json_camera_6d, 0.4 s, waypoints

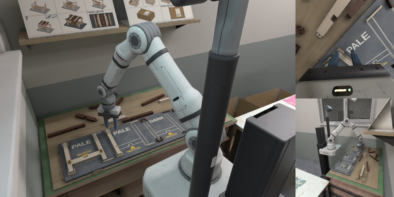R -195 147 1099, 2 86 51, 97 10 -21, 38. Base. Camera 751, -1 -86 -51
{"arm": {"position": [-0.195, 0.147, 1.099], "rotation": [0.236, -0.502, 0.832, 0.972, 0.104, -0.212], "gripper": 0.038}, "base": [0.000, 0.000, 0.000]}

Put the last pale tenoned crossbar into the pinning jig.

{"arm": {"position": [-0.205, 0.120, 1.145], "rotation": [0.630, -0.410, 0.659, 0.776, 0.312, -0.548], "gripper": 0.038}, "base": [0.000, 0.000, 0.000]}
